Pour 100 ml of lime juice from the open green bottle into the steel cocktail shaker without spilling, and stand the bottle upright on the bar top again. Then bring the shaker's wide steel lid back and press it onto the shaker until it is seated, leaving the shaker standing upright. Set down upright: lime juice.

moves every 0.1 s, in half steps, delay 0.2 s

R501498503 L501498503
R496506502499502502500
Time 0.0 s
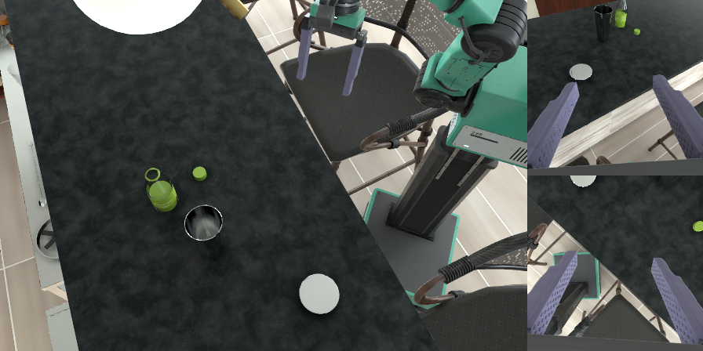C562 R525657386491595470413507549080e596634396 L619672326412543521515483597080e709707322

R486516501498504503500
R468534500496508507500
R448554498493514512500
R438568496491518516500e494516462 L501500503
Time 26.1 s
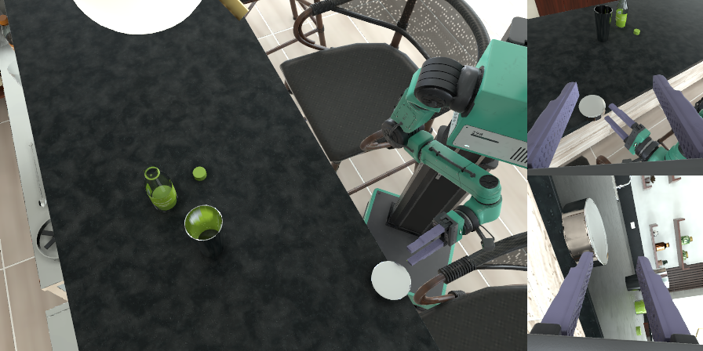C562 R582753334414508449477406525046e594755428 L620672326412543521515483597080e709707322

R497528494519482523500
R497526494517482522500
R499520497514486515500
R500512500508492509500
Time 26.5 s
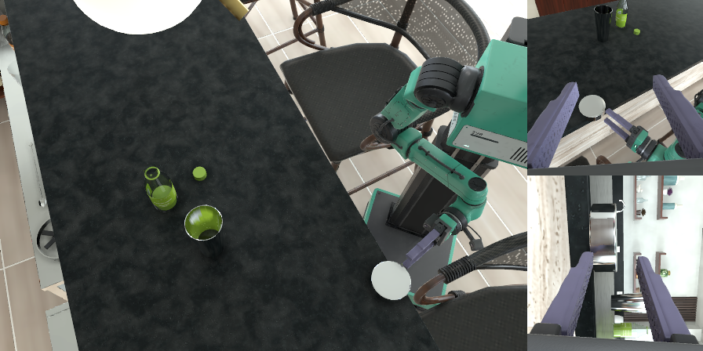C562 R582760333423501436493400506046e586753431 L620672326412543521515483597080e709707322

R500504500504496505500
hold
hold
R497498501
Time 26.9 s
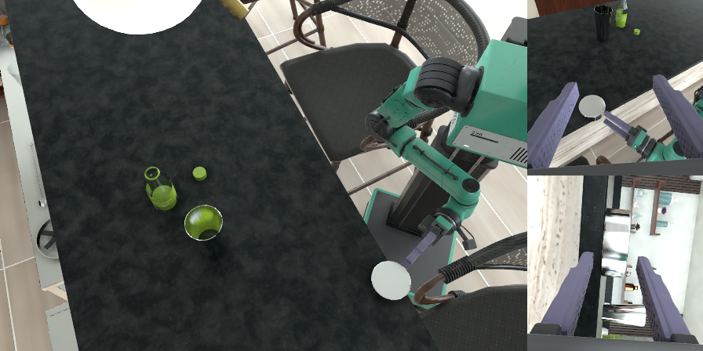C562 R582763332427500432500400500046e582752433 L620672326412543521515483597080e709707322

R494500499
R491500495
R491500495
R493498496
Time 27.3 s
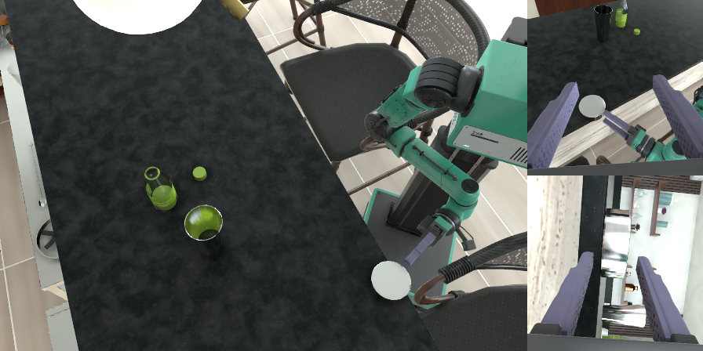C562 R581763331427500432500400500046e582752433 L620672326412543521515483597080e709707322

R493498496
hold
hold
R501500503500500500460
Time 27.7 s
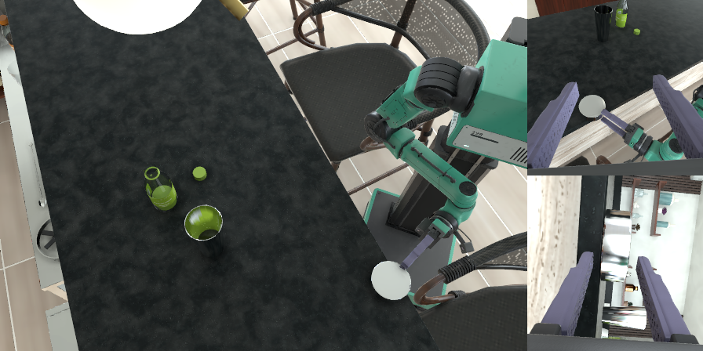C562 R580763330427500432500400500046e582752432 L620672326412543521515483597080e709707322

R501500503500500500460
R499498502498500499460
R499498502498500499471
hold
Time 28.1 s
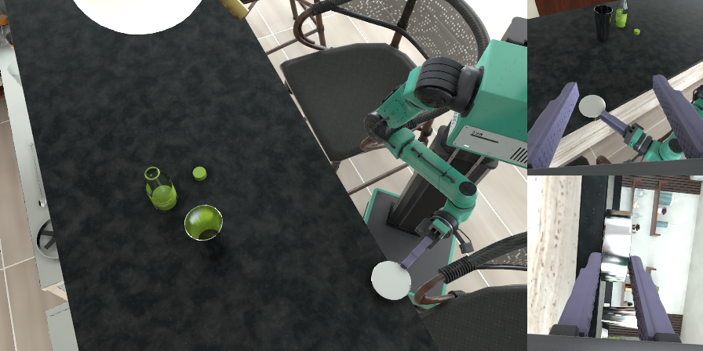C562 R580763330427500432500400500029e582752432 L620672326412543521515483597080e709707322

hold
hold
hold
R501484503
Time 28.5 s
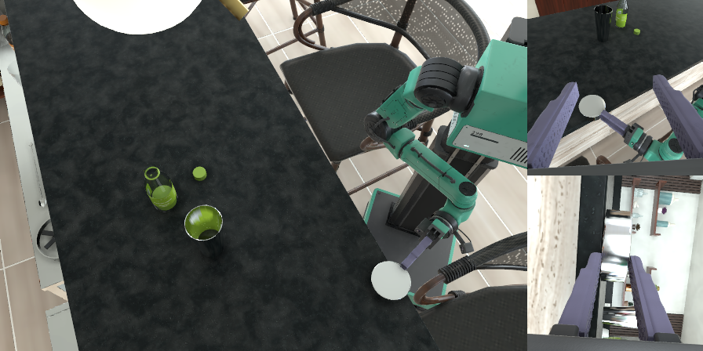C562 R580763330427500432500400500029e582752432 L620672326412543521515483597080e709707322

R496468502500502500500
R475450507500506500500
R452438511499510502500
R425442514499516502500
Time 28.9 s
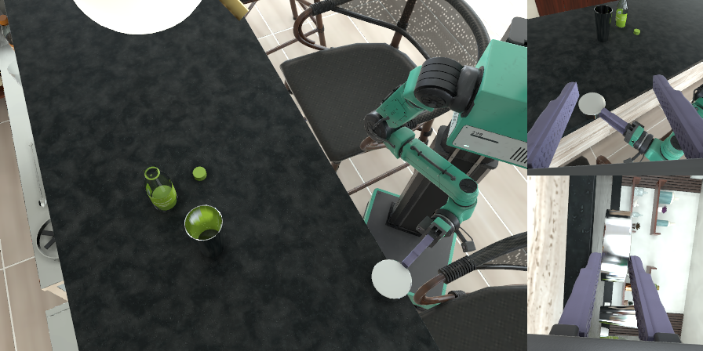C562 R579758330426501433499400500029e582752432 L620672326412543521515483597080e709707322

R405452517499520502500e468490500
R399456518499522502500e465488496
R399456518500522500500
R399458518500522500500
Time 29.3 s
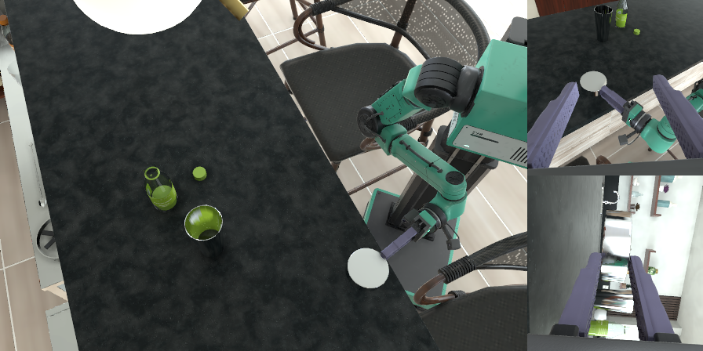C562 R562747333419500442500400500029e576750433 L620672326412543521515483597080e709707322

R401458519499522502500
R401456519499522502500
R401456519500522500500
R401458519500522500500e473492479
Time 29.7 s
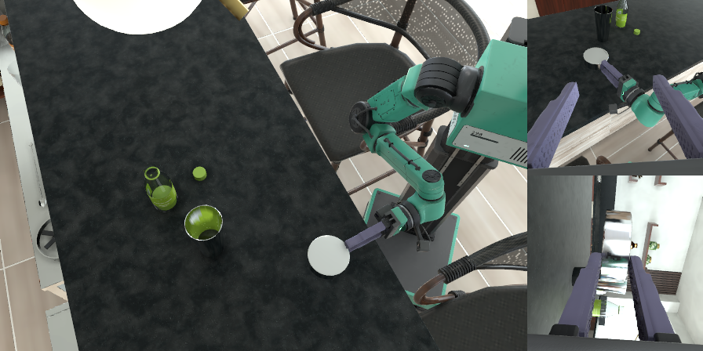C562 R540738336410500456500400500029e570748433 L619672326412543521515483597080e709707322

R401458519500522500500e472490477
R401458519500522500500e476490474
R403458520500522500500e478490471
R403456520499522502500e475490467
